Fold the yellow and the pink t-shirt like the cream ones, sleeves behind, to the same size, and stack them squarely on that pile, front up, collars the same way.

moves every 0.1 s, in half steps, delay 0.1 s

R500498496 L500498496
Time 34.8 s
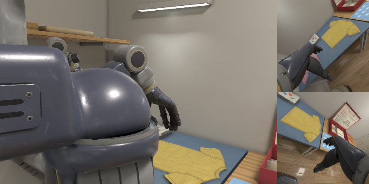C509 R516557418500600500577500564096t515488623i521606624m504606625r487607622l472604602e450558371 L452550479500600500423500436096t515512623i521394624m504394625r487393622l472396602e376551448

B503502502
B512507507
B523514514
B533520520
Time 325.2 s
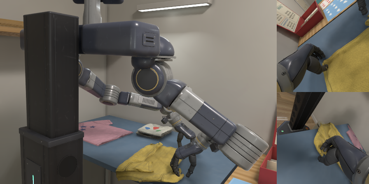C509 R551620471497600509401497510024t515527625i521566625m504566625r487567622l472569610e570559393 L566620530503600502412502547028t515475624i521431626m504431625r487431621l473429609e467555540

L498506500
R498502500
L496506500
hold
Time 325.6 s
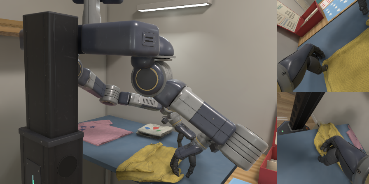C509 R550620471498600509401497510024t515527625i521566625m504566625r487567622l472569610e570559393 L566620530503600502412502547029t515475624i521431626m504431625r487431621l473429609e467555540

Lt500497499i500503499r500506500l500506500
R498502500 L492504502t500491498i500506498m500502499
R496502500t500503499r500494500l500494500 L490504502t500496500i500504500m500505500r500503500l500503500
Rt500508498i500497500m500499500 L492504502
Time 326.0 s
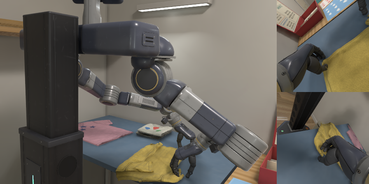C509 R550620471497600509401496510023t515528624i521566625m504565625r487566622l472568610e570559393 L565621530503600502412502547020t515470623i521436624m504433625r487436621l472434609e466555540

R494500500t500504500i500496501m500497501r500497500l500497500 L492502502t500500501i500502501m500504501r500501500l500501500
Rt500499500i500499500m500500501r500499500l500499500 L490504502t500502501i501500500m501500500r500504500l500504500
R496502500t501506499i500497499m500498500r500498500l500498500 L490504504t501493498i500506498m500502499r500506500l500506500
R496502500t500501500i500497499m500497500r500499500l500499500 L490504504t500501501i500503500m500503500r500502500l500502500
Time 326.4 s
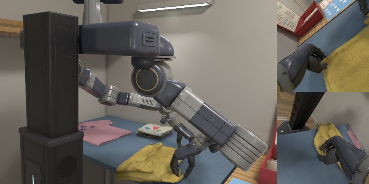C509 R550620471497600509401496510016t515532624i521563625m504563625r487562622l472564610e570559393 L564621531503600502412502547015t515467623i521437625m504436625r487439621l472437609e465555540

R496500500t500503501i500496501m500496501r500497500l500497500 L490504504t500500501i500504500m500504500r500502500l500502500
R496500500t499501501m500497501 L492502502t500501502m500504501
R496502500t500503500i500496500m500496500r500494500l500494500 L490504504t500500501i500504500m500505500r500505500l500506500
R496504500t500505500i500494500m500495500r500494500l500494500 L490506504t500499501i500504500m500505500
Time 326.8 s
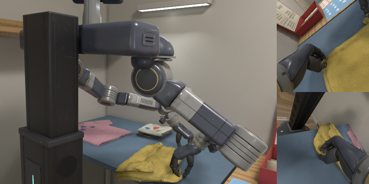C509 R549620471497600509401496510009t515535624i521559626m504558625r487558622l472560610e570560393 L563621531504600502412502547007t515463624i521441625m504441626r487441622l472440609e464556541

Ri500494500r500494500l501494500 L492508502t500499501i500504500m500506500r500505500l500506500
Rt500504500i500495500m500496500r500494500l501494499 Lt500499501i500505500m500505500r500505500l500506500
R500504500t500505500i500493499m500496500r500494500l500494499 Lt500499501i500505500m500505500r500505500l500506500
Rt500505500i500493499m500496501r500494499l500495500 Lt500498501i500506500m500506500r500505500l501506500
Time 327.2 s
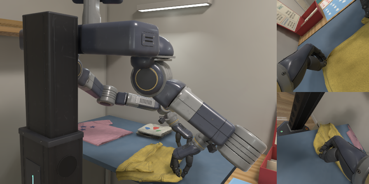C509 R548620471497600509401496510000t515538625i521553626m504553625r487550622l472552609e570560393 L563621531504600502412502547000t515460624i521445626m504447626r487448622l472448610e463556541

Rt500507499m500496500 Lt500497500i500507499m500506499r500505500
Rt500503499i500498499m500495500 L494508502t500496500i500508498m500506499
Rt500513496i499492498m500498499 Lt501485495i499511496m501507497
Rt502527489i498485494m500495497 Lt503471487i498518492m501510494
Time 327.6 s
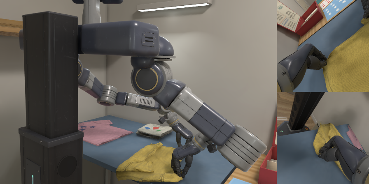C509 R548620471497600509401496510000t516537626i522552626m504550625r487547621l472549610e570560393 L563620531504600502412502547000t516460625i522447626m504449627r487453622l473451610e463556541

Rt504539481i497479490m501492495 Lt505461479i497524489m502513492
Rt504541479i497477489m501491495
Rt505538479 Lt506463480
Rt506529483
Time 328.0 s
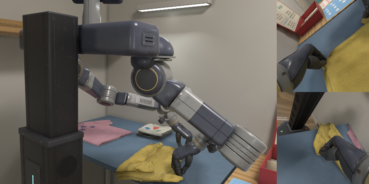C509 R549621471497600509401496510000t513549622i521548625m505549624r487547621l472549610e570560393 L562620532504600502412502547000t515458624i521447626m502452625r487453622l473451610e463556541

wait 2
R498492496498506498500 L496500500
R498484492498510498500 L496492500
R498480492498510498500 L496488500
R496480492498510498500 L496488500m503510495
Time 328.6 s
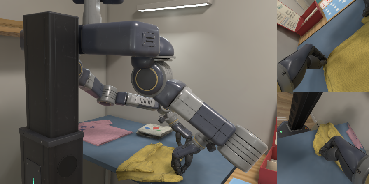C509 R549619470499600508401497515000t513549622i521548625m505549625r487547621l472549610e569559391 L562620532503600502412502547000t515458624i521447626m502452625r487453622l473451610e463555542

R496482492496512498500 L496488500
R496484492496512498500 L496488500
R496484492498512498500 L496490500
R496484492498510498500 L496490500
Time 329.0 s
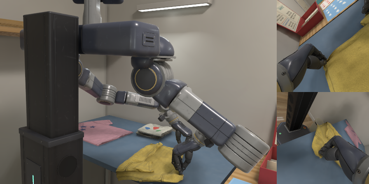C509 R548615469501600506403499524000t513549622i521548625m505550625r487547621l472549610e568558387 L562617532503600502412502547000t515458624i521447626m502453625r487453622l473451610e462555543

hold
R498498498500502500500t504512495i499492496m500496498r500504500l500504500
hold
Rt504512495
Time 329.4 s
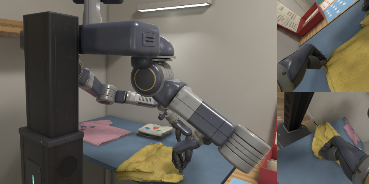C509 R548613468501600505404500528000t513549622i522549625m504550625r487548621l473551609e567557386 L562617532503600502412502547000t515458624i521447626m502453625r487453622l473451610e462554543

R498498500t502510495i499493497m500497499
Rt501505497i499495499m499499500
Rt500498499i499499500m499501501
Rt500496500i499500500
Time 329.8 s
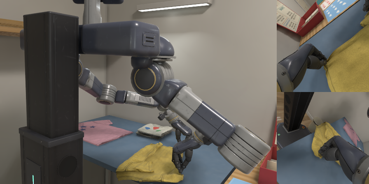C509 R548613468501600505404500528000t513548622i523550626m503550625r487551621l472553610e567557386 L562617532503600502412502547000t515458624i521447626m502453625r487453622l473451610e462554543

Rm500501501
Rt500498500i501500500m499501501
R498500500500502500500t500496500i501502501m499504501r500503501l500502500
R498498500500504502500t499486501i501511502m498511502r500509501l500506500
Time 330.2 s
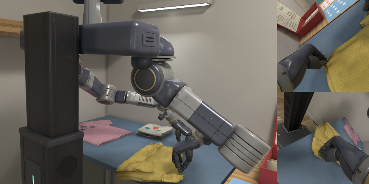C509 R548613468501600505404500528000t513546622i524551626m502551626r487551621l472553610e567557386 L562617532503600502412502547000t515458624i521447626m502453625r487453622l473451610e462554543

R498498498502506504500t500478502i501518502m499515501r500519501l499515500
R500498498502508506500t500479501i500519500m499519501r501514500l500516500
R500498498502510506500t501487501m500511500r500509500l500513500
R498498498504512506500i499508497m500507499r500505499l501507500
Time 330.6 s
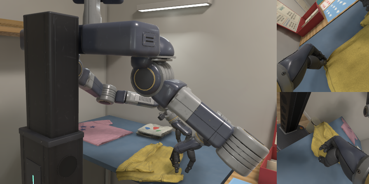C509 R549613468497600506406496534031t513523623i524568628m501570627r487568622l472570610e565559384 L562617532503600502412502547000t515458624i521447626m502453625r487453622l473451610e462554543

R498498498504512506500i498503499m501502499
R498496498502510506500t501500500i498501499m502501499
R500496498502510506500
R500498498502510506500
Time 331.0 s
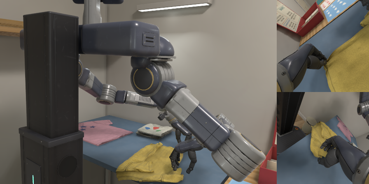C509 R549612467493599509410489542035t514522624i522572626m503572626r487571621l473573610e562560381 L562617532503600502412502547000t515458624i521447626m502453625r487453622l473451610e462554543

R498498498502508506500t501501501i499499500m501499500e492500492
R498498498502506504500
R498504498502504502500
R496512500
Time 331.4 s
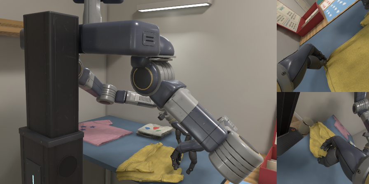C509 R549613467490599511412486546033t515522624i521571626m504571626r487571621l473573610e560561379 L562617532503600502412502547000t515458624i521447626m502453625r487453622l473451610e462554543

R498518500
R498522500
R498522500
R496520500
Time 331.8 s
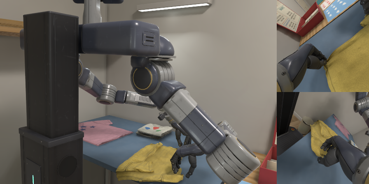C509 R549618467490599511412486546033t515523624i521571626m504571626r487571621l473573610e558563380 L562617532503600502412502547000t515458624i521447626m502453625r487453622l473451610e462554543

R498512498
R498504498
hold
hold
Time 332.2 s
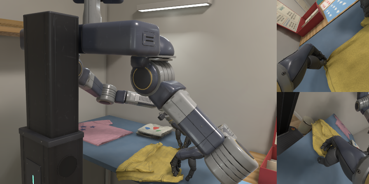C509 R549619467490599511412486546033t515523624i521571626m504571626r487571621l473573610e558563380 L562617532503600502412502547000t515458624i521447626m502453625r487453622l473451610e462554543

hold
R498500500
hold
R498502500
R496504500
hold
R496504500
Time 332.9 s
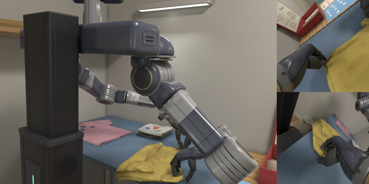C509 R549620467491599511412487546033t515522624i521571626m504571626r487571621l473573610e558563380 L562617532503600502412502547000t515458624i521447626m502453625r487453622l473451610e462554543

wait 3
Rt501501500i500498500m500498500
Rt501503499i500497499m500498499r500493500l500493500
R496504502t501508499i500495499m500497499
R494502502t501515497i500492498m500496499
R492502502t502521494i500489497m500495498
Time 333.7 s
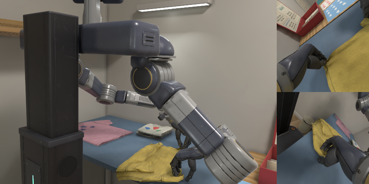C509 R549620467491599511412487546026t515527624i521567625m504568625r487565621l473567610e558564380 L562617532503600502412502547000t515458624i521447626m502453625r487453622l473451610e462554543

R492500502t502521493i500488497m500493498r500498500l500498499
R494500502t502518493i500490497m500493498r500497500l500497499
R494502502t502514494i500490497m500494499r500497500l500497500
R494502502m500495499r500496500l500496500
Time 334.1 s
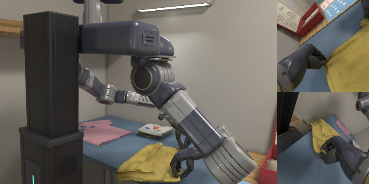C509 R548621468490599511412486546000t517545619i521559623m504560623r487562621l473564609e558564381 L562617532503600502412502547000t515458624i521447626m502453625r487453622l473451610e462554543

R494504502t502515493i499487496m500495499r500496500
R492504502t502514494r500496500l500497500
Rt502517492i499485495m501495499l500497500
R494502500r500497500l500497500
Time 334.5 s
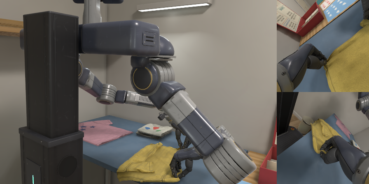C509 R547621468490599511412486546000t516546619i521558624m504557623r487557621l472560609e557565381 L562617532503600502412502547000t515458624i521447626m502453625r487453622l473451610e462554543

R494502502t503519491i499483494m501495499
R494504502t503520490m500494498r500498500l500498500
Rt503521489i498483493r500498500l500498500
Rt503522489i498482493m500493498r500498500l500498500
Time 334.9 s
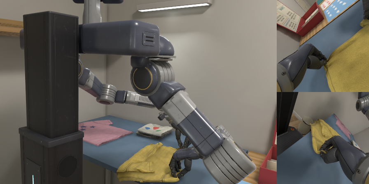C509 R546621469490599511412486546000t516546620i522558625m504556623r487555621l472557609e557565381 L562617532503600502412502547000t515458624i521447626m502453625r487453622l473451610e462554543

Rl500498500
Ri498481492m500493497
Rt503523488i498480492m500492497r500498500l500498500
hold
hold
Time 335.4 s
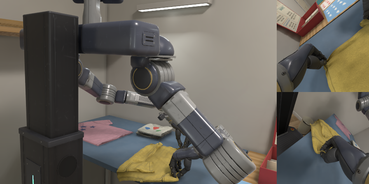C509 R546621469490599511412486546000t515546621i519558625m503555624r487552621l472554609e557565381 L562617532503600502412502547000t515458624i521447626m502453625r487453622l473451610e462554543

Rt504524487i500479491r500498500l500499500
Rm501492496
R498506498t504525487
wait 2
Ri497479491m501492496l500499500
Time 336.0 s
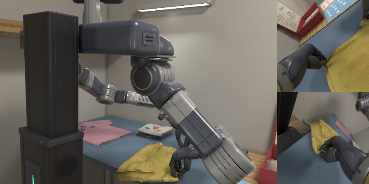C509 R546621469490599512412485546000t516546621i523557625m503555624r487551622l472553609e557565381 L562617532503600502412502547000t515458624i521447626m502453625r487453622l473451610e462554543

hold
hold
hold
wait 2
R498488500m502491496
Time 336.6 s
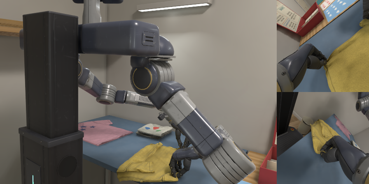C509 R545621469490599511412485546000t514546621i518558626m503555624r487551622l472552609e557565381 L562617532503600502412502547000t515458624i521447626m502453625r487453622l473451610e462554543

R496470502498502498500
R492466504498500496500t505525486i502478491
R486468504498500496500
R482472506498500496500
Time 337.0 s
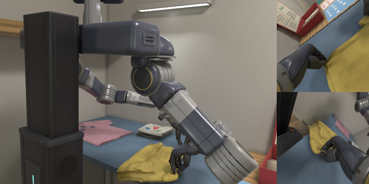C509 R545615469492599510412488546000t514546621i518558626m504555625r487551622l472552609e559563381 L562617532503600502412502547000t515458624i521447626m502453625r487453622l473451610e462554543

R478474508498498494500r501499500
R476476510496498492500i502477490 L498498500
R472478512496500492500 L498496500
R468478512496500492500 L496492500
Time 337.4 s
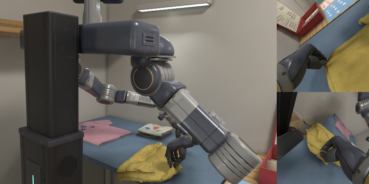C509 R540610471496600508411493546000t515546621i520558626m504555625r488550622l472552609e562562383 L562616532503600502412502547000t515458624i521447626m502453625r487453622l473451610e462554543

R466480514496498490500m500490495 L494490500500500498500
R464482516494498490500e530492532 L492492502498500496500
R462484516494500490500l501499500e530492538 L490492504496500494500
R462488516494498490500 L488492504496500494500
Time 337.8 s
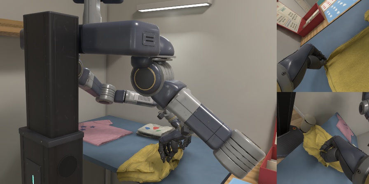C509 R533606474503600503411502545000t516546621i521558626m504554625r488550622l472552609e568560389 L561615532505600501412504547000t515458624i521447626m502453625r487453622l473451610e459555544

R460490516494498488500 L486494506496500494500
R458492516494498488500 L484496504496500492500
R458494518494498488500 L484498506496500490500
R458498518496498488500 L484498508496500490500
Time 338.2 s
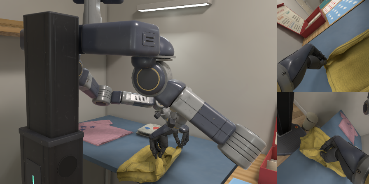C509 R525604478512599499411512543000t516546621i521558626m504554625r488550622l473551609e573560402 L558614533511599498412510547000t515458624i521447626m502453625r487453622l473451610e454558544

R458500518496500490500 L482498508494500490500
R460504516494500490500 L480500506494500490500
R462506514494498488500 L480502508494500490500
R464508514496498490500 L482502508494500490500
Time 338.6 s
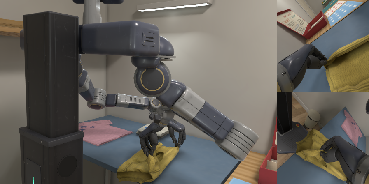C509 R517604482521598495412521542000t516546621i521558626m504554625r488550622l473551609e574562417 L555614535518598494413519546000t515458624i521447626m502453625r487453622l473451610e447563543

R466510514496498492500 L482502506496500490500e476514496
R468512512496498492500 L484504506496500490500
R472516510496498492500 L486504506496500492500
R476518508496500492500 L486506506496500492500
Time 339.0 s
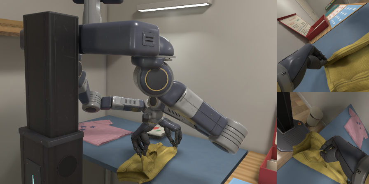C509 R510607485528596492413529540000t516547621i521558626m504554625r488550622l473551609e572563429 L552615537526596490415527545000t515458624i521447626m502453625r487453622l473451610e442566542

R478520508496500494500 L488506502496500492500t505464480
R482522506498498496500 L490506502496500494500
R486524504498500496500 L492508502
R490526502 L494510502500500498500
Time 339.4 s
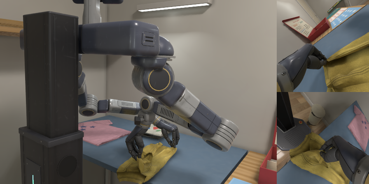C509 R506612486532594489414534539000t516547621i521558626m504554625r488550622l473551609e570565435 L550616538531594488416533544000t515458624i521447626m502453625r487453622l473451610e439569540

R494526500500500498500 L496508500500500498500
R498516498 L496504500
hold
hold
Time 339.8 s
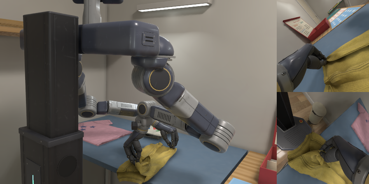C509 R505616487533594488415535539000t516547621i521558626m504554625r488550622l473551609e569566435 L549618538532594487417534544000t515458624i521447626m502453625r487453622l473451610e439570539

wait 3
R498500500 L500498498
hold
L500500498
hold
hold
R498498498504500506500 L494498500
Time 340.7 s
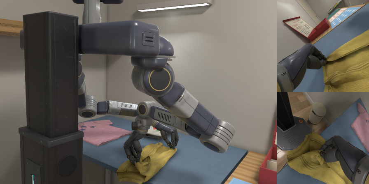C509 R505616487533594489415535539000t516547621i521558626m504554625r488550622l473551609e569566435 L550618538532594487417534544000t515458624i521447626m502453625r487453622l473451610e439570539

R496498498506502514500t502517492i499483493m501495497r499502500l499503500 L488498504
R496500500508502518500t500500499i499495497m500502499r499508500l500506500e506502464 L486498504
R496500500508502518500t499489503i499501499m500505500r500510500l500507500 L488498504
R498498500508502516500t498483503i498505499m500509500l500509500 L492500504504500508500t503474487i498517492m502505496r500497500l499496500
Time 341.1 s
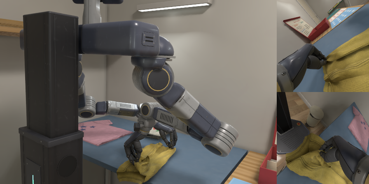C509 R504616487521597493412522541000t516544621i521558625m504556624r487556621l473556609e570567427 L547618539532594487417534544000t515458624i521447626m502453625r487453622l473451610e437571539

R496498500506502516500t499484504i499504500m500507501r500506500l500507500 L496498502508500514500t501488495i499507497m502500498r500496500l499495500
R496498500506502516500t499490501i500506500m500506501r500506500l500508500 L498498500510500518500t499509500i499492499m501487500r500488500l499486500
R496498498508502516500t500495500i500504500r500506500l500507500 L498498500510500518500t498504500i497499499m501494500r500495500l500495500e520464524
R496498498508502516500t500498500m500502500 L498498500510500518500t499514501i498492498m501487500r500490500l501490500
